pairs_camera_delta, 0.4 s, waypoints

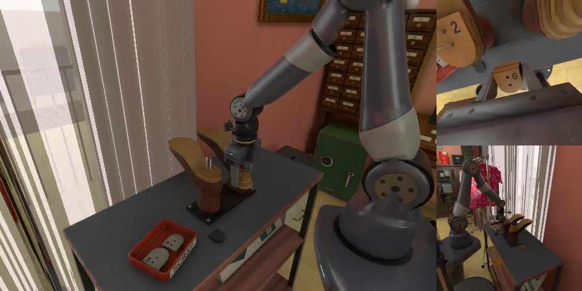R 68 98 749, -3 89 46, 69 -32 65, 49. Camera 570, 3 -89 -45

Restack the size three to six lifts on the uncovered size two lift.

position x=-65 y=-86 z=-28 rotation rx=+0.0 ry=+0.5 rz=+0.1 grip=-10
